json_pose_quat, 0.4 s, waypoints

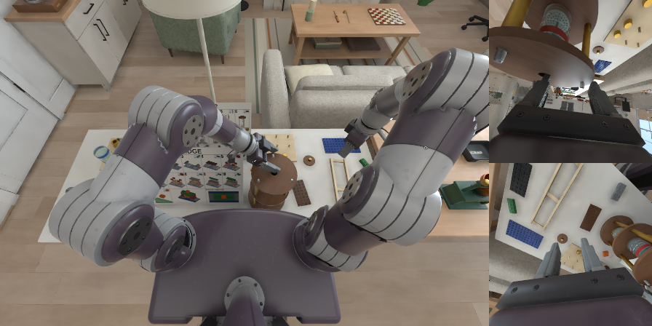R 373 -366 1032, -1 0 -100, -68 74 0, 40. L 349 -110 1005, 0 -71 -70, 100 0 0, 72. Base. Head 0 62. Camera 6 -2 1626, 47 0 -88, 0 -100 0
{"right": {"position": [0.373, -0.366, 1.032], "rotation": [0.003, 0.364, -0.932, -0.001], "gripper": 0.040}, "left": {"position": [0.349, -0.110, 1.005], "rotation": [0.271, 0.653, 0.652, -0.272], "gripper": 0.072}, "base": [0.000, 0.000, 0.000], "head": [-0.001, 1.083]}

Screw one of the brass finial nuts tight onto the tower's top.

{"right": {"position": [0.407, -0.322, 0.975], "rotation": [0.002, 0.421, -0.907, -0.001]}, "left": {"position": [0.349, -0.109, 1.009], "rotation": [0.271, 0.654, 0.652, -0.272], "gripper": 0.080}}
